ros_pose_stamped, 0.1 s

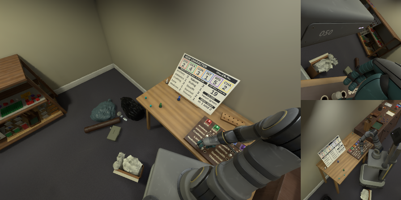R 274 -54 808, -2 -2 -100, -17 98 -1, 23, tips 12 21 105, 20 57 106, 6 57 106. Base. Camera 10 181 1483, 58 19 -80, 31 -95 0
pose: {position: {x: 0.2745, y: -0.0536, z: 0.8083}, orientation: {x: 0.087, y: -0.996, z: 0.008, w: 0.013}}
gripper: {position: 0.0232}
thumb: {thumb_x: 0.0121, thumb_y: 0.0213, thumb_z: 0.1050}
index: {index_x: 0.0202, index_y: 0.0575, index_z: 0.1059}
middle: {middle_x: 0.0055, middle_y: 0.0569, middle_z: 0.1056}
base: {forward: 0.0000, left: 0.0000, turn_left: 0.000}

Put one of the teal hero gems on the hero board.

pose: {position: {x: 0.2920, y: -0.0213, z: 0.8391}, orientation: {x: 0.074, y: -0.997, z: 0.008, w: 0.013}}
gripper: {position: 0.0235}
thumb: {thumb_x: 0.0122, thumb_y: 0.0206, thumb_z: 0.1050}
index: {index_x: 0.0201, index_y: 0.0576, index_z: 0.1059}
middle: {middle_x: 0.0055, middle_y: 0.0570, middle_z: 0.1056}
